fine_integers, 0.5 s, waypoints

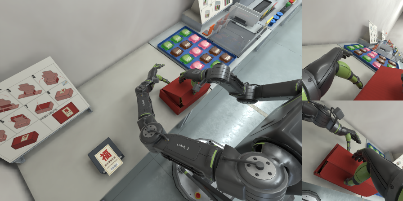R 432 2 923, 1 0 -100, 100 3 1, 78, tips 15 -2 124, 21 91 126, 4 91 125, -12 91 122, -27 93 108. L 600 6 862, -17 -86 -49, -92 32 -24, 96, tips 15 13 122, 21 -104 125, 4 -106 125, -13 -107 121, -28 -104 102. Base. Camera 181 429 1597, 39 -29 -87, -60 -80 0
43230,182,92317,21805,22553,141,7752,1482,-185,12383,2074,9074,12563,433,9060,12516,-1229,9122,12171,-2725,9251,10802,60046,602,86195,11680,-19162,9680,9600,1494,1296,12161,2069,-10420,12472,427,-10614,12504,-1278,-10688,12123,-2816,-10422,10231,0,0,0

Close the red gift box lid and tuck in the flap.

43424,134,92283,21794,22504,221,6014,1453,1055,12490,2095,9122,12527,437,9059,12520,-1237,9083,12110,-2730,9266,10798,60064,584,86139,11682,-19158,9678,9600,1627,1580,12052,2072,-10578,12451,428,-10629,12502,-1275,-10625,12136,-2768,-10374,10255,0,2,-1
